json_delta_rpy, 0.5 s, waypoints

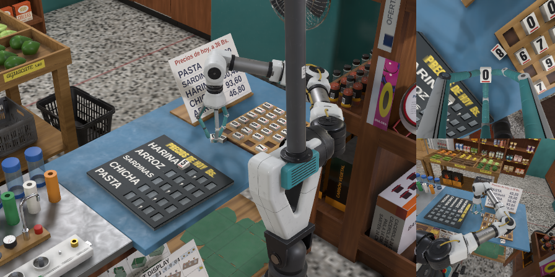R 565 -207 61, 0 0 -100, -89 -46 0, 29, tips 0 -21 199, 18 11 200, -18 10 199. Base. Camera -830 1106 1383, 60 -56 -57, -67 -74 1

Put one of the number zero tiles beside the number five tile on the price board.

{"arm": {"position": {"x": -48.9, "y": 131.8, "z": -0.2}, "rotation": {"roll": 0.0, "pitch": 0.4, "yaw": -43.9}, "grip": 0.08, "thumb": {"thumb_x": 0.0, "thumb_y": 7.0, "thumb_z": -2.0}, "index": {"index_x": -10.1, "index_y": -8.8, "index_z": -4.0}, "middle": {"middle_x": 6.0, "middle_y": -2.6, "middle_z": -1.8}}, "base": {"forward": 0.0, "left": 0.2, "turn_left": 0.0}}
